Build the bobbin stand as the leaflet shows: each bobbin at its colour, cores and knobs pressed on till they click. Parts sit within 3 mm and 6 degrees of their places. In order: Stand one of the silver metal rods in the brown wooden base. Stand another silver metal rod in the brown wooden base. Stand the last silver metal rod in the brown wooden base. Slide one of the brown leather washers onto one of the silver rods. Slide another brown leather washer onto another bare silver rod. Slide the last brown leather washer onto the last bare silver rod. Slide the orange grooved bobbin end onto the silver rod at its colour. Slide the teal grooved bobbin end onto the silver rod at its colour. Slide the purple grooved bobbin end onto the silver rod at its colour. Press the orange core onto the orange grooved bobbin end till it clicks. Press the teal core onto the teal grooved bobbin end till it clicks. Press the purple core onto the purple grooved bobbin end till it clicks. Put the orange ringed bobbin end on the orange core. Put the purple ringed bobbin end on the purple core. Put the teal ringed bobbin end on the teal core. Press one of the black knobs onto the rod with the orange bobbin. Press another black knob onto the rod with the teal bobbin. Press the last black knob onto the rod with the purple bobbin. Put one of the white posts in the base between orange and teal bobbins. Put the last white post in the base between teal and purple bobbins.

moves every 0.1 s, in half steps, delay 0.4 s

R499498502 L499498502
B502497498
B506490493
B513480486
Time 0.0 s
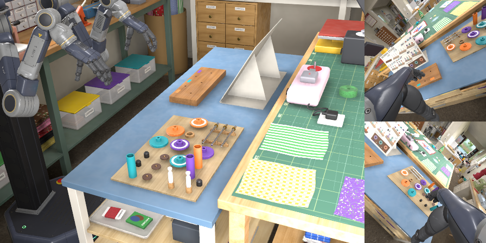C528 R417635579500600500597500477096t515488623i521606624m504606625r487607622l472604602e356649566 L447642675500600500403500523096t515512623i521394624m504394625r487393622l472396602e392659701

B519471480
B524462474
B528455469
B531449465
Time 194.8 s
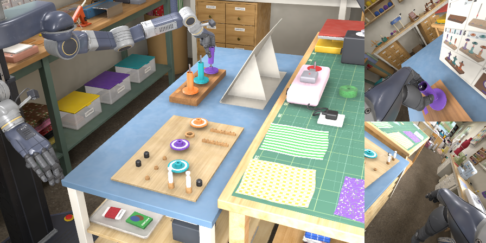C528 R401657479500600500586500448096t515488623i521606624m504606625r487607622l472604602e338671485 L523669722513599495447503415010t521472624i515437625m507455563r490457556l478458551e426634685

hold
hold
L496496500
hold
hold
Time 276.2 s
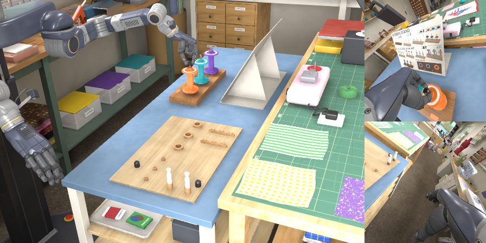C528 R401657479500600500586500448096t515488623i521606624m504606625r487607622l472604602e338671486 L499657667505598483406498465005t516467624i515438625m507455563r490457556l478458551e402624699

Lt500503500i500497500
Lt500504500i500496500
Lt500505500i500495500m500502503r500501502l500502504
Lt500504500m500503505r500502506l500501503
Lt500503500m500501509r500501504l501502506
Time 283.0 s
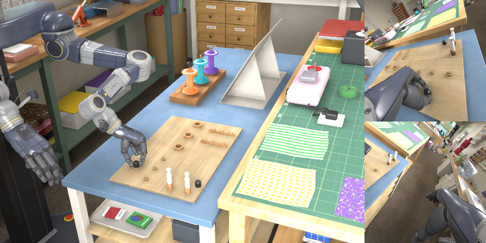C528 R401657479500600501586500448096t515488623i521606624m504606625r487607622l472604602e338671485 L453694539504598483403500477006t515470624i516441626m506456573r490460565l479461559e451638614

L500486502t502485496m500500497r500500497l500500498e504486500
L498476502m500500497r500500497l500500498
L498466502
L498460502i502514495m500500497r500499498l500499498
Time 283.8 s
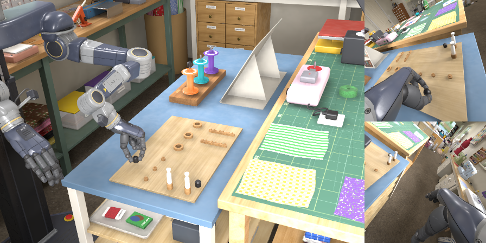C528 R401657479500600501586500448096t515488623i521606624m504606625r487607622l472604602e338671485 L453687539504598483403500477006t515469624i516441625m506456566r491460558l479460553e452634614

hold
Lm500499499r500499499
L500496502
L502476508e504482504
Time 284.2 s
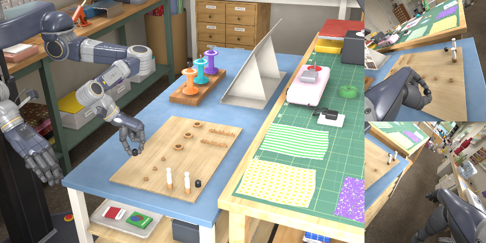C528 R401657479500600501586500448096t515488623i521606624m504606625r487607622l472604602e338671485 L453683539504598483403500477006t515469624i516441625m506455563r490458556l478459551e453633614

L505454518
L515444545
L528446574500500502500e513460581
L535452592e508442599
L534458598e500454610
L534462600500500502500e487476613
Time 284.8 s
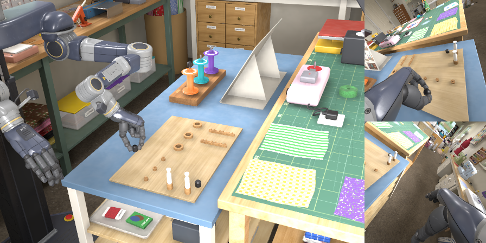C528 R401657479500600501586500448096t515488623i521606624m504606625r487607622l472604602e338671485 L454676542504598483403500477006t515469624i516441625m506455563r490458556l478459551e454628619

L536462598e475484613
L536460596e467488612
L534460598e458492608
L534462598500500502500e448490603
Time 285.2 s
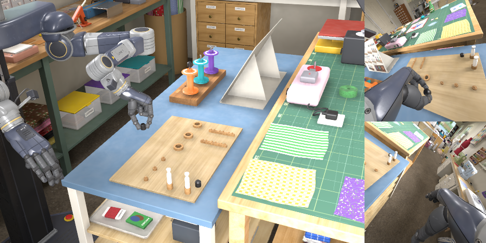C528 R401657479500600501586500448096t515488623i521606624m504606625r487607622l472604602e338671485 L461667561504598483403499477006t515469624i516441625m506455563r490458556l478459551e454619642

L536466598e442496593
Re498498502 L536468598e437502586
L536470600e431504578
L536474600e430508570
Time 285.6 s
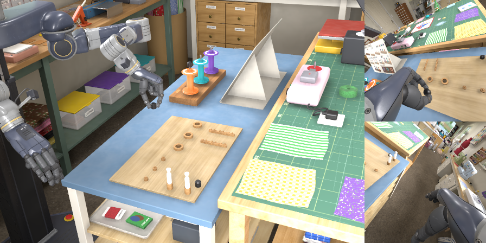C528 R401657479500600500586500448096t515488623i521606624m504606625r487607622l472604602e338671485 L470657585502598482403498477006t515469624i516441625m506455563r490458556l478459551e445617666

L536476600500500502500e434518558
L536480602e439528547
L538482602
L538486602
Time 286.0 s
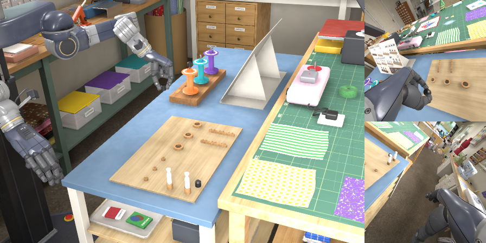C528 R401657479500600500586500448096t515488623i521606624m504606625r487607622l472604602e338671485 L477651605502598482403498477006t515469624i516441625m506455563r490458556l478459551e429618684

L536488602e455510523
L536492602e459508520
L536496602502500500500e469510514
L536500602e475510511
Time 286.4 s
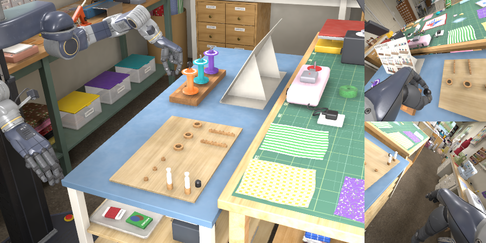C528 R401657479500600500586500448096t515488623i521606624m504606625r487607622l472604602e338671485 L487647630501598482403496477006t515469624i516441625m506455563r490458556l478459551e417623693

L538500602500500502500e484506507
L538502602e490506503
L536504602e500502500
L536504602e504500498
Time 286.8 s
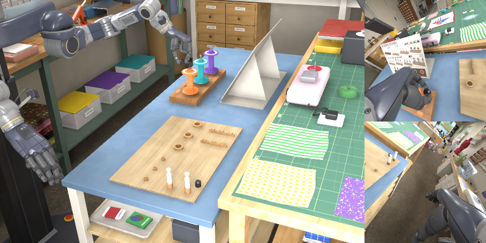C528 R401657479500600500586500448096t515488623i521606624m504606625r487607622l472604602e338671485 L495646652500598482403496478006t515469624i516441625m506455563r490458556l478459551e409625697

L536502600e514496495
L534504598e520490493
L531510590500498500500
L520522561
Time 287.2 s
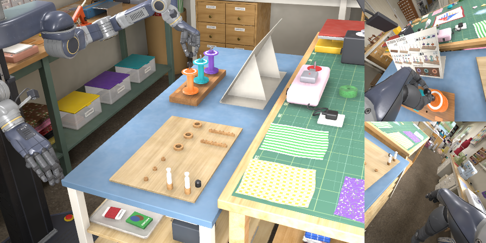C528 R401657479500600500586500448096t515488623i521606624m504606625r487607622l472604602e338671485 L504647675499598482403495478006t515469624i516441625m506455563r490458556l478459551e408626697

L510530529502500500500
L502520508
hold
L496498500
